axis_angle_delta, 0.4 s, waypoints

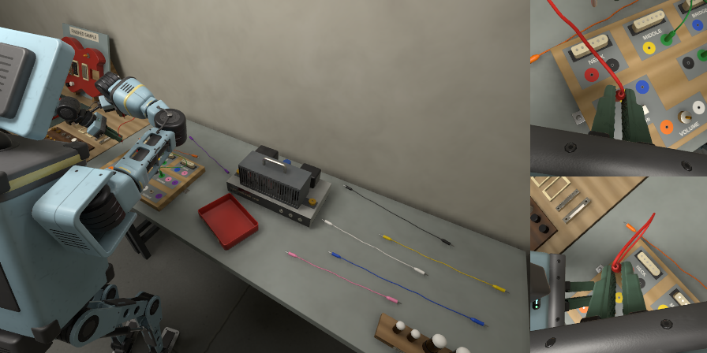R 584 69 249, 42 37 -83, 65 -76 -1, 9. L 539 99 148, 30 -49 -81, -85 -52 0, 9. Base. Camera -287 -745 864, 70 16 -70, 21 -98 -1

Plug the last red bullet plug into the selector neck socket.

right position: 1.2 0.9 -10.7; rotation: 0.78 -0.53 -0.35 1.6; gripper: 0.0
left position: 0.3 1.7 -4.7; rotation: 0.00 0.00 -1.00 0.5; gripper: 0.0
base: 0.0 0.0 0.0
